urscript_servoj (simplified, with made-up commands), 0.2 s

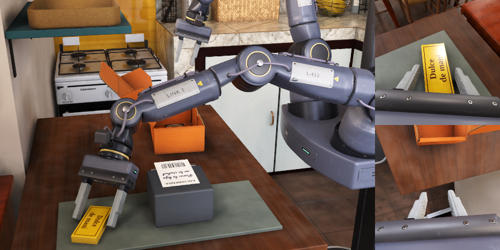R joints -8 7 -11 105 -24 53 -80, 454 -293 180, 28 -3 -96, 96 -6 28, 41. L joints -11 81 -50 30 -11 52 68, 775 334 24, 38 58 -72, 84 -54 0, 68. Torso joints 489. Base. Camera 763 1157 540, -20 -91 -37, -98 22 -1
right: servoj([-0.1435, 0.1162, -0.1902, 1.8292, -0.4145, 0.9233, -1.3916])
right: rq_move(161)
left: servoj([-0.1878, 1.4095, -0.8780, 0.5303, -0.1958, 0.8997, 1.1936])
left: rq_move(97)
set_torso([0.489])
set_base([0.000, 0.000, 0.0000])

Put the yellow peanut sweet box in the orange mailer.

left: servoj([-0.1878, 1.4087, -0.8775, 0.5295, -0.1956, 0.9006, 1.1921])
left: rq_move(148)
